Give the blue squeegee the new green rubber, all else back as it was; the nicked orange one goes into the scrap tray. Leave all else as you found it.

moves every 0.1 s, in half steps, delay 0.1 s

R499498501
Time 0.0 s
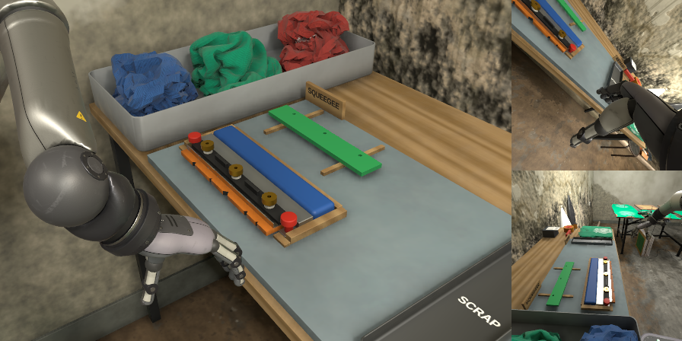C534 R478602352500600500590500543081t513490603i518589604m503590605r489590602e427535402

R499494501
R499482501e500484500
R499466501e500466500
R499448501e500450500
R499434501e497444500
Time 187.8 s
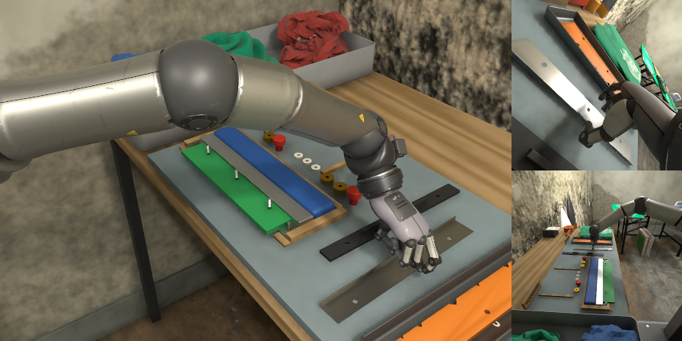C534 R552632388500600500558500418031t513510591i513569592m505537563r492534555e483549370

R499522501500498500500
hold
hold
hold
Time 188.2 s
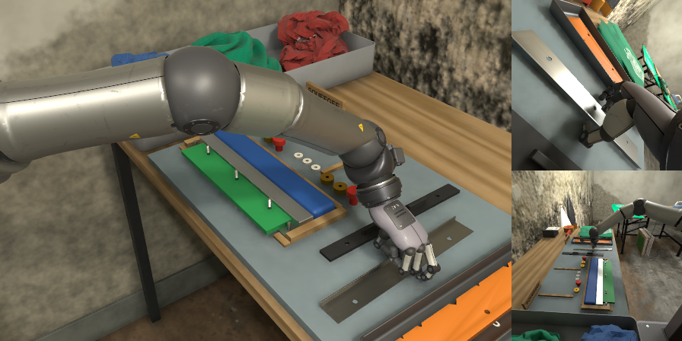C534 R552635388500600500559500419031t513510591i513569591m505537563r492534555e484552371

Rt500503500i500496500
Rt500505500i500495500
hold
R497500500t501506499i501495500
Ri501495500
Rt500499500
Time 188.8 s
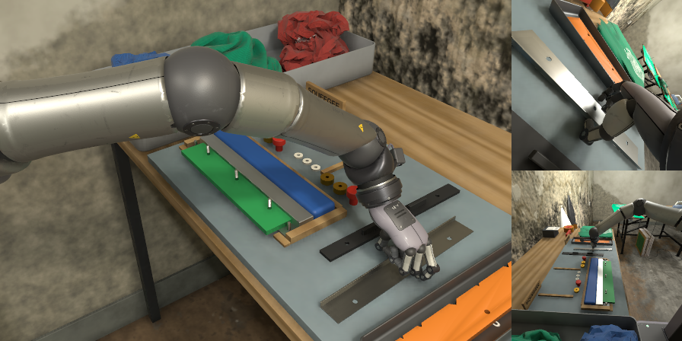C534 R552635388500600500559500419025t513514591i513566591m505537563r492534555e484552371

R497500503t499497500i500495500
Ri500495500
Rt500498500
Rt501505499i501496499m500500499r500500499
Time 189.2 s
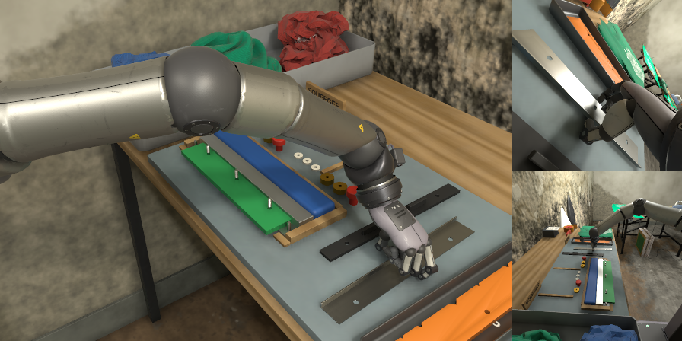C534 R552635388500600500559500419024t513513590i514562591m505537563r492534555e484552371

Rt501511498i501491497m500500497r500500497
Rt501515497i502487495
Rm500500497
Rt501514496i503485494m500500497r500500498
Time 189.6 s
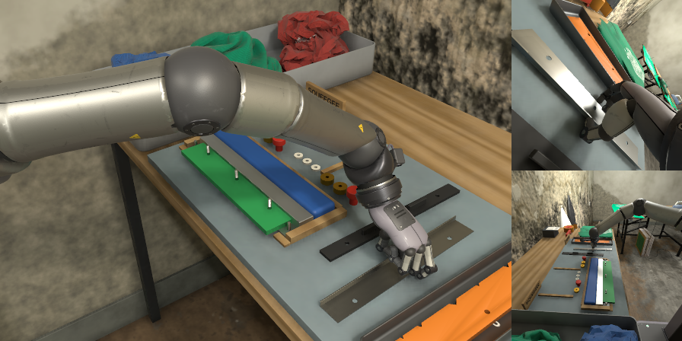C534 R552635388500600500559500419021t513515590i514561591m505537561r492534553e484552371

Rt501514496r500500498
Rm500500497r500500498
Rr500500498
hold
Rm500500498r500501498
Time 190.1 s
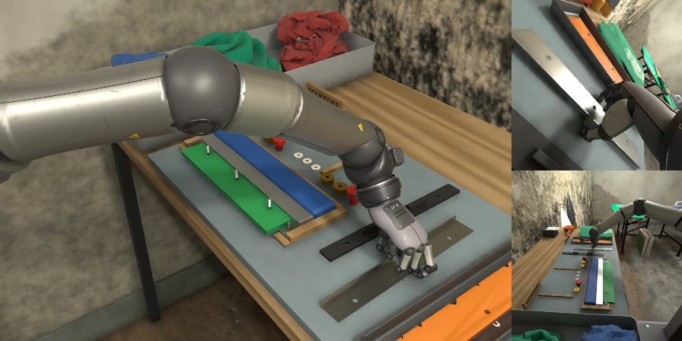C534 R552635389500600500559500419021t514516591i515561591m505537556r492534550e484552371

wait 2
R497498500m500500498r500501498
R499494499500498497500
R499488499
R499482499
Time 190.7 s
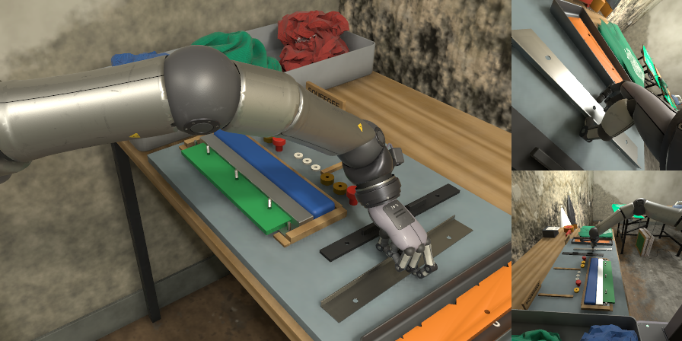C534 R551635388500600500559500419020t514516591i515561592m505537553r492536547e484551371

R499474501500500500500
R497470500
R497464500
R497464500
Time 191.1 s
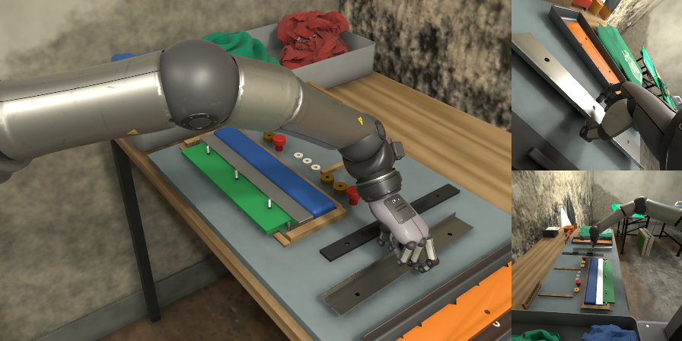C534 R552632388500600500559500420020t514516591i515561592m505537553r492536547e483549370

R497472500
hold
hold
hold
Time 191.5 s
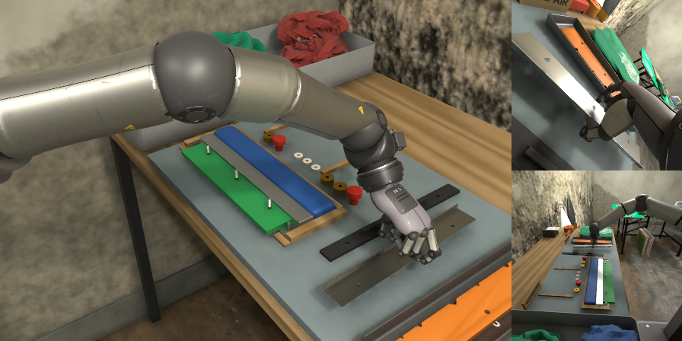C534 R552628388500600500559500420020t514516591i515561592m505537553r492536547e483547369

hold
R494478503500498500500
R489462509500494500500
R467458526501480499500
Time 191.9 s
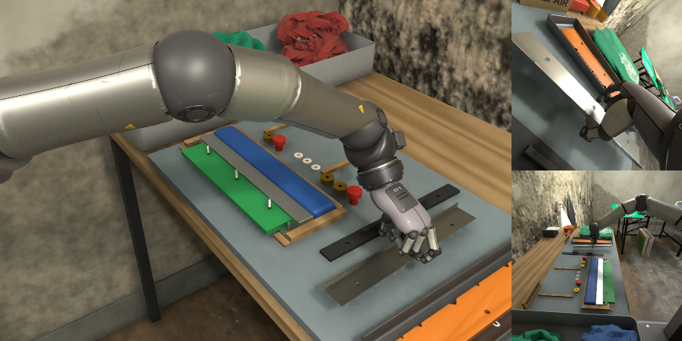C534 R551627389500600500560500420020t514516591i515561592m505537553r492536547e482547369

R443464545501464499500e482452466
R418478565501446499500e479450464
R401486580501436499500e478454468
R393494586501430499500e478458476
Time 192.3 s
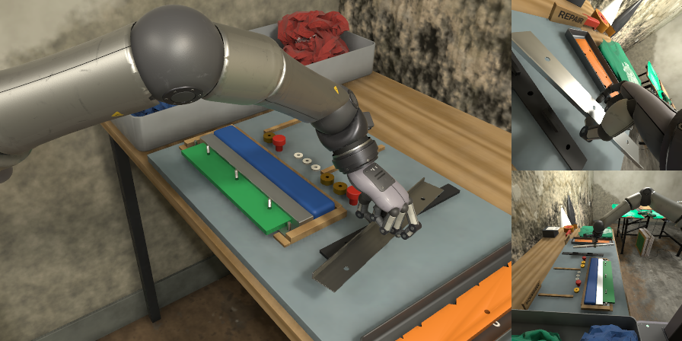C534 R543622396501600500575500434020t514516591i515561592m505537553r492536547e480539365

R389496590501428499500e481466482
R389496590503426500500
R389496590503426500500
R390498589503426500500
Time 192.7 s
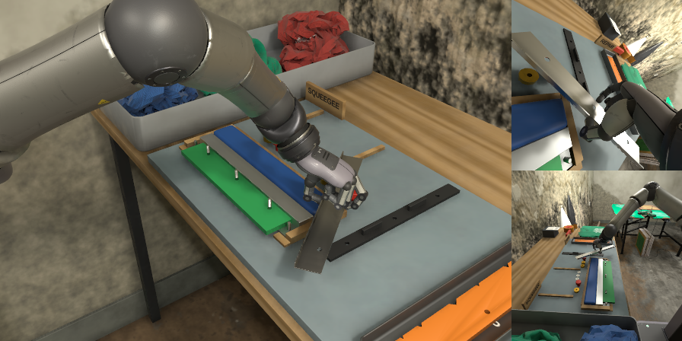C534 R525621410501600502595499469020t514516591i515561592m505537553r492536547e477533362

R390498589501428499500
R390498589501428499500
R390498589501428499500e498492520
R394498587501430501500
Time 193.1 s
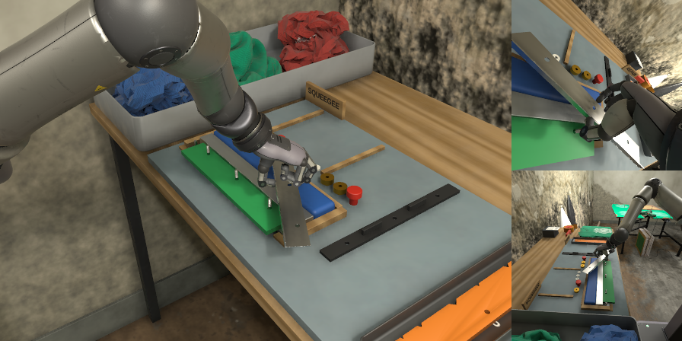C534 R508621425502600503599498510020t514516591i515561592m505537553r492536547e475529363

R401498580501434501500
R414502570501442501500
R428504558501452499500
R451510539501468499500
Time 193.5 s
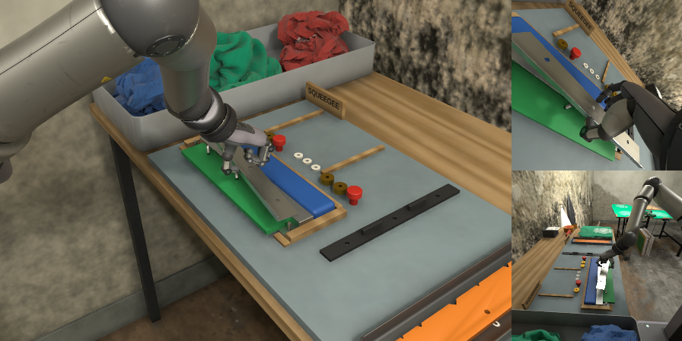C534 R492622437500600503589498545020t514516591i515561592m505537553r492536547e475529368

R469514523500482500500
R485512510501492501500
R493506504
hold
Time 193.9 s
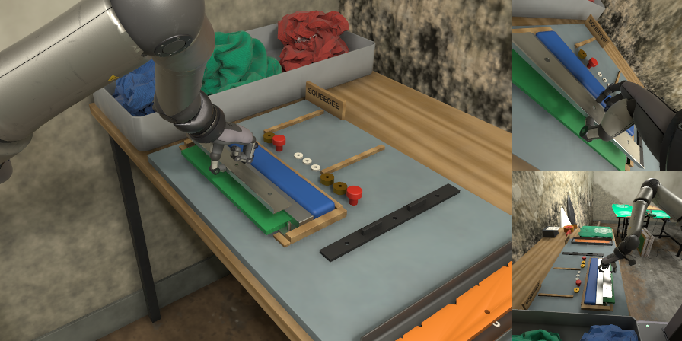C534 R487624441500600504584498554020t514516591i515561592m505537553r492536547e476530371

hold
hold
R499498501
hold
